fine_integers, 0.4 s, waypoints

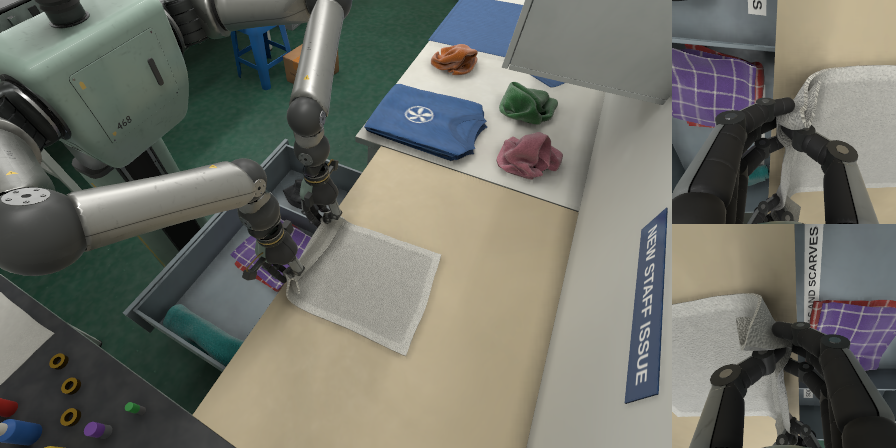R 503 -74 841, 7 3 -100, -100 0 -7, 2, tips 0 -7 143, 23 -2 143, 0 13 148, -23 3 144. L 502 102 841, 6 -2 -100, 100 0 6, 2, tips 0 6 142, 23 1 142, 0 -14 147, -23 -3 144. Base. Camera 832 -359 1592, -32 49 -81, 87 49 -4
50323,-7394,84091,-21666,21718,-492,227,0,-700,14320,2303,-221,14264,0,1297,14781,-2303,342,14441,50219,10161,84082,21771,21821,467,189,0,602,14222,2303,88,14240,0,-1357,14732,-2303,-272,14393,0,0,0

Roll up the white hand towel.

51018,-7527,84654,-22577,22705,1579,0,0,1189,13223,2303,-436,14162,0,-491,14061,-2303,-369,14114,50998,10267,84734,22710,22752,-1615,0,0,-1076,13318,2303,310,14139,0,270,14087,-2303,424,14094,9,-5,-1
